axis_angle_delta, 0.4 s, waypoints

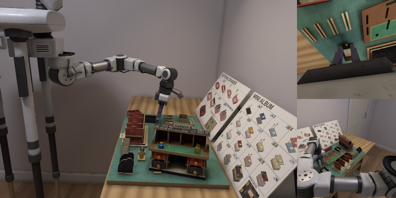R 736 -61 67, -18 4 -98, -25 -97 0, 23. Base. Camera 480 -1208 506, 16 94 -29, 99 -16 3

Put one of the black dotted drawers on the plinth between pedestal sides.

position: 0.0 0.1 -2.9; rotation: -0.39 -0.51 -0.77 0.4
base: 0.0 0.0 0.0
